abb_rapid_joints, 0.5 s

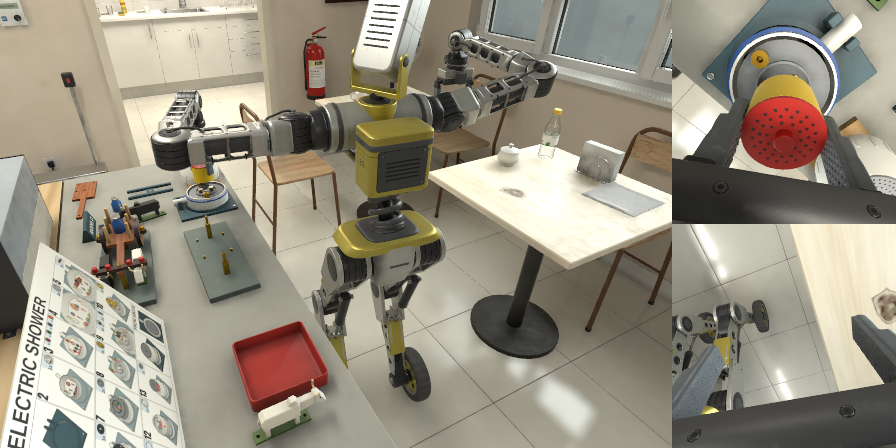R joints 31 105 -8 119 -67 103 -154, 287 -404 241, 0 0 -100, 0 -100 0, 110. L joints 80 98 -75 113 93 -94 147, 311 461 127, 0 0 -100, 75 66 0, 59. Torso joints 389. Base. Camera -966 478 697, 79 -28 -54, -34 -94 -1
T_ROB_R: MoveAbsJ [30.8,104.7,-8.4,118.7,-67.3,103.4,-153.6], vmax, fine, tool0;
T_ROB_R: g_MoveTo 110.0;
T_ROB_L: MoveAbsJ [80.3,98.0,-74.9,113.4,93.3,-94.5,146.9], vmax, fine, tool0;
T_ROB_L: g_MoveTo 58.7;
Set_torso [389.3];
Set_base [0.0,0.0,0.0];

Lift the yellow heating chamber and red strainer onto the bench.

T_ROB_R: MoveAbsJ [30.8,104.7,-8.4,118.7,-67.2,103.5,-153.6], vmax, fine, tool0;
T_ROB_L: MoveAbsJ [86.2,99.3,-77.5,112.1,93.8,-98.0,144.8], vmax, fine, tool0;
T_ROB_L: g_MoveTo 52.8;
